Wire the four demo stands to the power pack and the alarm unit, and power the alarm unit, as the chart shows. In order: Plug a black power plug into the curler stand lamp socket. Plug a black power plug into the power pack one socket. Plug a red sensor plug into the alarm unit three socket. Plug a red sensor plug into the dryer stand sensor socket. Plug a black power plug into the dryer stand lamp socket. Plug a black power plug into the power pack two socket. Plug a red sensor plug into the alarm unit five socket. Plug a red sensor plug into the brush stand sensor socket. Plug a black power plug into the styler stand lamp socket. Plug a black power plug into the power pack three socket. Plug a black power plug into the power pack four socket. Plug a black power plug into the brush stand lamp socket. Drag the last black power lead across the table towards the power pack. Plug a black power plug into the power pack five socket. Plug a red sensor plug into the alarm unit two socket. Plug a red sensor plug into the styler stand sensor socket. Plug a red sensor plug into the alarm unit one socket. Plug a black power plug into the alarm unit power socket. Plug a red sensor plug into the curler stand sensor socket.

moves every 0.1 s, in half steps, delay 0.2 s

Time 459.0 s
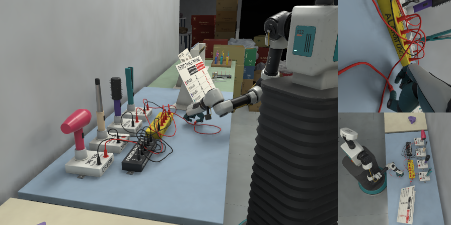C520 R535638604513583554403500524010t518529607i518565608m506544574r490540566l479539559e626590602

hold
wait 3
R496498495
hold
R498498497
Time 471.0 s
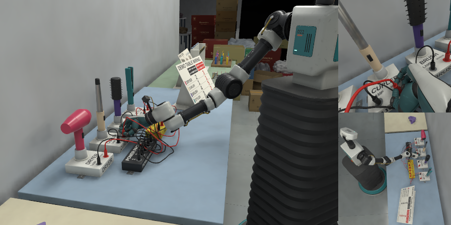C520 R449629541437559450441504580000t514536604i519555607m506545563r490543556l478542551e567577560

hold
hold
R514534502
hold
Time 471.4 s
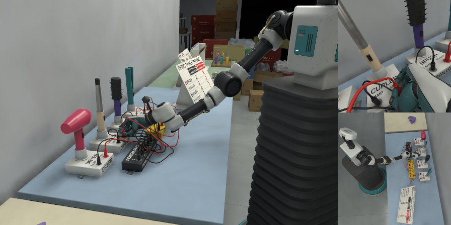C520 R448630541437560451441503581000t516536604i519556607m506545563r490542554l478542550e565576560

hold
R514532502499500496500
R514530502504498492500
R514528502507498490500
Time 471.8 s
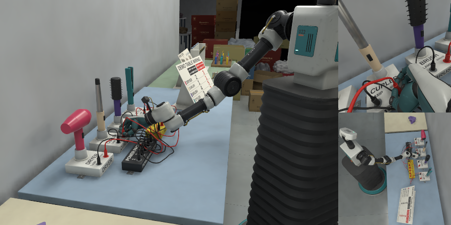C520 R448630541437561452441503581000t517536604i519556607m506545563r490542554l478542550e565575559

R514526502510496490500
R512524503510498490500
R512522503508498491500
R514520502505498494500t502518490i504483489
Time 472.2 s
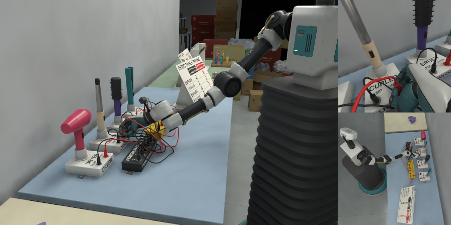C520 R448631541442569456439500579000t518537603i519555606m506545563r490543555l478542550e565575558

R514520502504500495500
hold
Rt501517490i504483490
R518518507497500500500
